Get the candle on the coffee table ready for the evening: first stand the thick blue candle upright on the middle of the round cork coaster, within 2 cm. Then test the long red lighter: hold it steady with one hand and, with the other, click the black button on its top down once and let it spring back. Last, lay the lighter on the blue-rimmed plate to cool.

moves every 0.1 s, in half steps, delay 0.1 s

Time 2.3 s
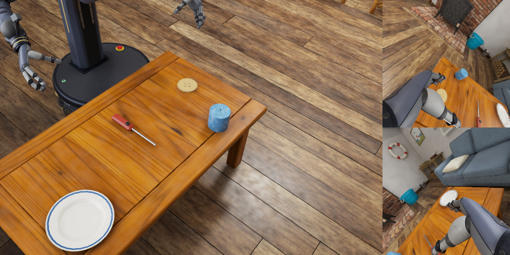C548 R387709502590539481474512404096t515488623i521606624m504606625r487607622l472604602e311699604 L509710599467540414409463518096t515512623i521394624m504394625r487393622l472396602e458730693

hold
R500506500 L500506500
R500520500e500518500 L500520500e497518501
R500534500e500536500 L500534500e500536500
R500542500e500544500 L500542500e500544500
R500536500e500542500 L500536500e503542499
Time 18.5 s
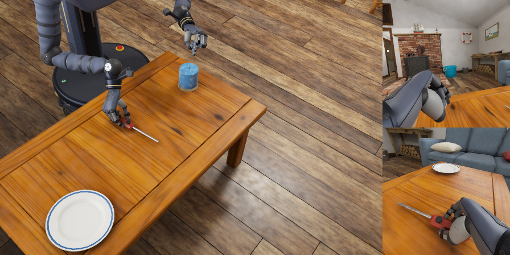C548 R447769502546585475452500412015t514525624i515566625m506544570r490540562l479540556e363743568 L514727558498562421432557547000t521456580i517454624m506457575r490460566l477461560e506719686

R521428489500472500500m500500497r500500497l500500498e494490455 L446490433498522487500
R525436485500466500500m500500497l500500498e492488447 L443488427499524486500
R525448485500464500500m500500497r500501497l500500498e493484445 L443488427499526486500
R525454485500466500500e492482447 L444488430499526486500
R527458486501466498500m500501497l500501498 L444488430498524487500
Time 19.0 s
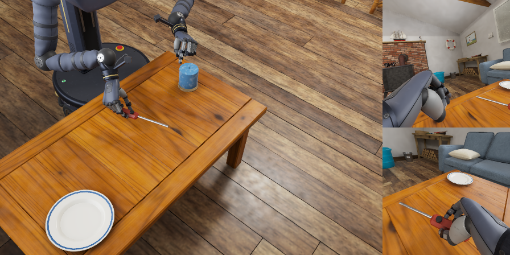C548 R453753499551585489479500402014t514525624i515566625m506544565r490540558l479540553e361739554 L499724539488562422452565559000t521456580i517454624m506457575r490460566l477461560e510718668

R527462486501466498500 L443488427498524487500
R525464485500466500500r499501499 L443488427499526486500
R528464484500464500500 L445490428500524488500
R528464484500466500500 L447494425500522488500e505468417
R523466485500468500500r500502499l500501500 L451502422500520488500e494472415
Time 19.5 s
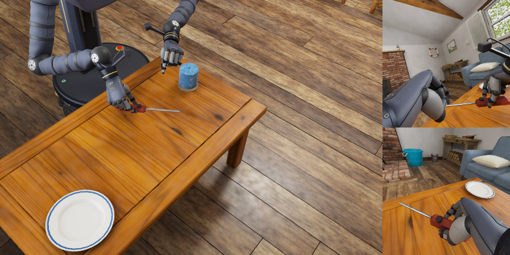C548 R460742496552585506512500401015t514525624i515566625m506545563r490542556l478541551e361733540 L483721519478563426475570567000t521456580i517454624m506457575r490460566l477461560e511712645

R521468489500472500500 L457508423499516490500e482480417
R518476490501478498500 L463514429499512495500
R513484494501484498500 L472518437499508497500
R506490497500492500500 L481516449499504497500
L486512464499502497500
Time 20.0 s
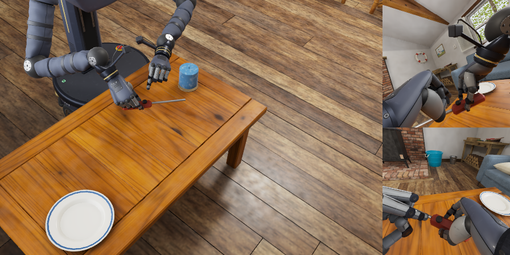C548 R465736494550585517533500405015t514525624i515566625m506545563r490543556l478542551e362728532 L472724500473564428488572569000t521456580i517454624m506457575r490460566l477461560e504710626

R500498500 L493506480
L497502494500500500500
hold
hold
L502512501
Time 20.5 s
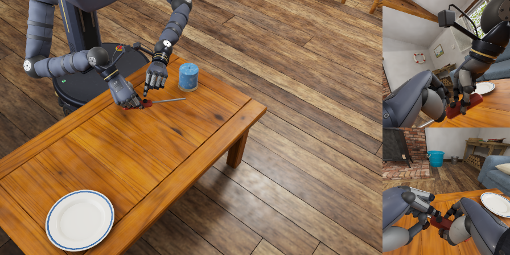C548 R465736493550585517533500406015t514525624i515566625m506545563r490543556l478542551e362728532 L470726496473564428489572569000t521456580i517454624m506457575r490460566l477461560e502710624

L502524501
L499526502
L499524502
L500518500
L500514500
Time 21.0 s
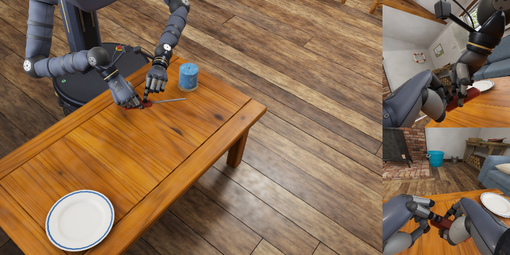C548 R465736493550585517533500405015t514526624i515566625m506545563r490543556l478542551e362728532 L471731496473564428489572569000t521456580i517454624m506457575r490460566l477461560e498714625

L500510500i500498501
Li500498501
hold
hold
L503472506
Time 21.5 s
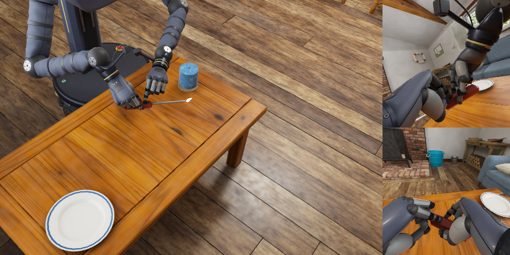C548 R465736493550585517533500405015t514526624i515566625m506545563r490543556l478542551e363728532 L471732496473564428489572568000t521456580i518452625m506457575r490460566l477461560e498714625

L508444518i499499500
L521444547
R496502495 L532458575i500499500
R482506471500508500500 L537470582
R466512443500520500500 L532478575i500498501
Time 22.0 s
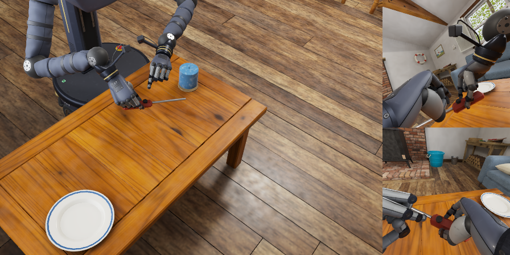C548 R465736492550585517532500405015t514526624i515566625m506545563r490543556l478542551e362728532 L476721508474564428489572568000t521456580i518454624m506457575r490460566l477461560e512707637

R453518423500526500500 L524484558i500498501
R447520413500530500500e480492495 L517488542
R445520409500532500500 L508494521
R445518409500532500500 L503498506
R445520409502532501500
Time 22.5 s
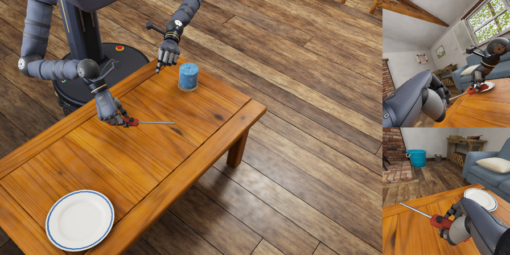C548 R451741470553585504506501400015t514526624i515566625m506545563r490543556l478542551e358726532 L481718520473564428489572569000t521456580i518452625m506457575r490460566l477461560e517705647

R446520407500532500500
R446518407499532502500
R446518410499532502500
R448518411500532500500e518488481
R446520410500532500500
